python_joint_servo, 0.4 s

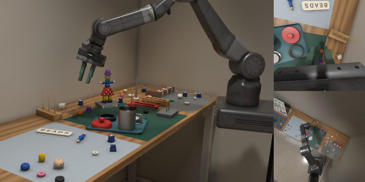R joints -26 53 56 0 54 117, 723 248 183, 27 13 -96, 96 -4 26, 24. Torso joints 461. Base. Camera 238 1518 458, 20 -95 -23, -98 -21 4
arm.servo_j([-0.449, 0.921, 0.977, 0.002, 0.942, 2.043])
arm.gripper.move(0.024)
torso.move(0.461)
base.move(0.000, 0.000, 0.000)

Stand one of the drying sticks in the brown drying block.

arm.servo_j([-0.385, 0.994, 0.870, 0.160, 0.850, 2.404])
